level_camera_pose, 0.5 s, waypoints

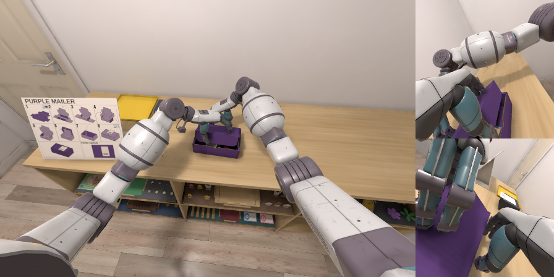R 66 655 652, 2 100 -6, -98 3 17, 60, tips 22 18 153, 31 98 155, 6 98 154. L 50 585 518, 36 93 -3, -88 33 -35, 93, tips 20 0 153, 30 -111 155, 6 -115 154. Base. Head 6 50. Camera 710, 0 76 64, 100 0 0
R516664413502600494402503517060t500500500i500500500m500500500 L512646379536593497412533465093t500500500i500500500m500500500 B500500500 E500500

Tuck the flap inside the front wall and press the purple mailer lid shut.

R516664413502600495401503517060 L513650378528596498406526477079t496496499i500498500
